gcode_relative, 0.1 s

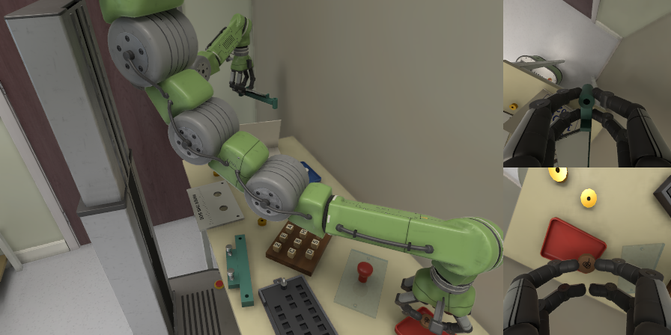R 521 -527 891, 13 14 -98, -71 71 0, 19, tips 18 -17 131, 18 17 131, -18 10 127, -18 -10 127. L 380 486 1009, -1 0 -100, 83 56 0, 11, tips 19 13 145, 18 -14 145, -18 -14 145, -18 13 146. Base. Camera 115 -805 1514, 18 81 -57, 97 -24 -4

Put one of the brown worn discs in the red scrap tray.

T1 G91 G1 X0.0 Y0.0 Z0.0 A0.0 B0.0 C0.0 S3.8
T2 G91 G1 X-0.4 Y0.1 Z0.1 A0.0 B0.0 C0.0 S0.0
M100 (base) 9.6 -7.4 0.0
